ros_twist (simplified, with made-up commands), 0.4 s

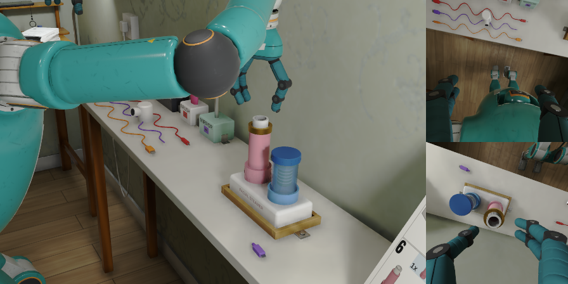R 489 -362 224, 2 0 -100, -21 98 -1, 61, tips 0 -40 145, 12 38 147, -12 38 147. L 289 91 368, 1 0 -100, 0 -100 0, 126, tips 0 75 145, 12 -74 147, -12 -74 147. Camera -170 -1062 572, 56 72 -42, 79 -61 1

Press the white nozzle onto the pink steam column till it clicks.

right_twist: {linear: {x: 0.013, y: 0.197, z: 0.080}, angular: {x: 0.01, y: 0.01, z: 0.07}}
right_gripper: {position: 0.062}
right_thumb: {thumb_x: 0.000, thumb_y: 0.000, thumb_z: 0.000}
right_index: {index_x: 0.000, index_y: 0.000, index_z: 0.000}
right_middle: {middle_x: 0.000, middle_y: 0.000, middle_z: 0.000}
left_twist: {linear: {x: 0.000, y: 0.000, z: 0.000}, angular: {x: 0.00, y: 0.00, z: 0.00}}
left_gripper: {position: 0.126}
left_thumb: {thumb_x: 0.000, thumb_y: 0.000, thumb_z: 0.000}
left_index: {index_x: 0.000, index_y: 0.000, index_z: 0.000}
left_middle: {middle_x: 0.000, middle_y: 0.000, middle_z: 0.000}
